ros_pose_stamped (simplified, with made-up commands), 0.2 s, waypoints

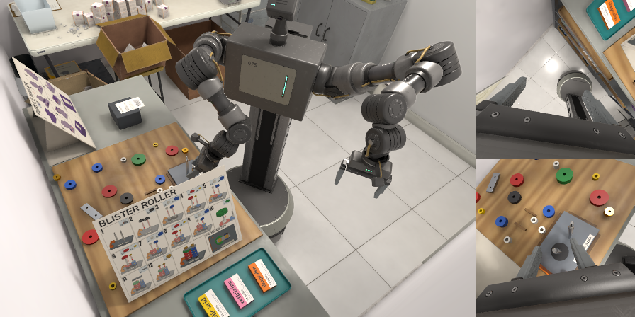R 486 -143 115, 11 -56 -82, -98 -19 0, 56. L 479 415 315, 0 0 -100, 0 -100 0, 110. Base. Camera 1188 245 1090, -63 -19 -75, -37 93 8
right_pose: {position: {x: 0.4865, y: -0.1431, z: 0.1153}, orientation: {x: 0.736, y: -0.608, z: 0.231, w: 0.189}}
right_gripper: {position: 0.0562}
left_pose: {position: {x: 0.4788, y: 0.4150, z: 0.3150}, orientation: {x: 1.000, y: 0.000, z: 0.000, w: 0.000}}
left_gripper: {position: 0.1100}
base: {forward: 0.0000, left: 0.0000, turn_left: 0.000}

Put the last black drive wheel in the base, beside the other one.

right_pose: {position: {x: 0.4882, y: -0.1457, z: 0.1676}, orientation: {x: 0.730, y: -0.614, z: 0.230, w: 0.194}}
right_gripper: {position: 0.0632}
left_pose: {position: {x: 0.4784, y: 0.4152, z: 0.3147}, orientation: {x: 1.000, y: 0.000, z: 0.000, w: 0.000}}
base: {forward: 0.0002, left: 0.0000, turn_left: -0.001}
